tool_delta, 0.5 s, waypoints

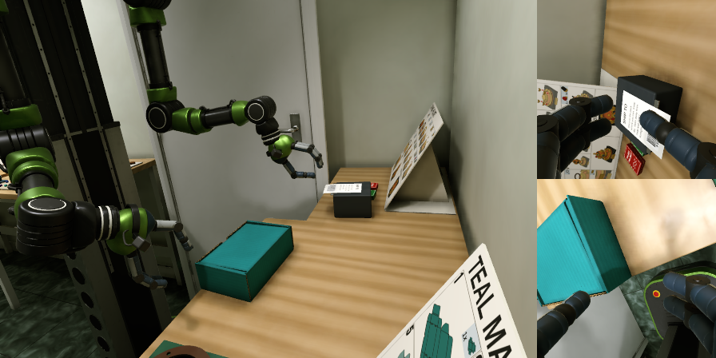R -241 337 567, 41 86 31, -64 51 -57, 66, tips 0 -42 145, 12 41 147, -12 41 146. L 100 284 911, 78 58 -24, -55 81 17, 24, tips 0 21 145, 12 -21 147, -12 -21 146. Base. Camera 1247, -4 31 95, 99 13 0

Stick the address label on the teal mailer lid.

R496502497500501500501t500500500i500500500m500499500 L501500494501500500502t500502500i500500500m500500500 B445491506
